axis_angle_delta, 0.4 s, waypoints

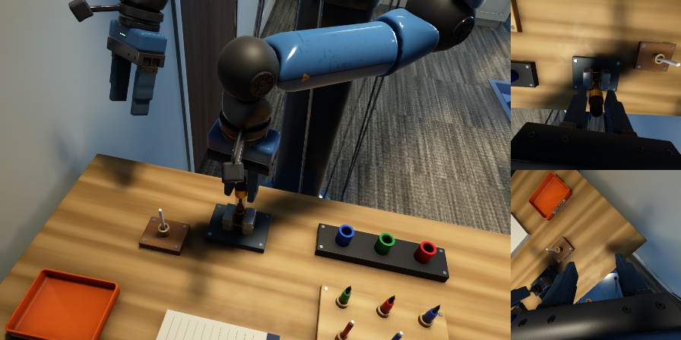R 325 -237 193, 42 -4 -91, -35 -93 -12, 59. L 360 -4 120, 0 0 -100, 9 -100 0, 29. Base. Camera 721 149 580, -65 -24 -73, -40 91 6

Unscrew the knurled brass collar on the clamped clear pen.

left position: 0.0 0.0 0.0; rotation: 0.00 0.00 -1.00 27.5
base: 0.0 0.0 0.0
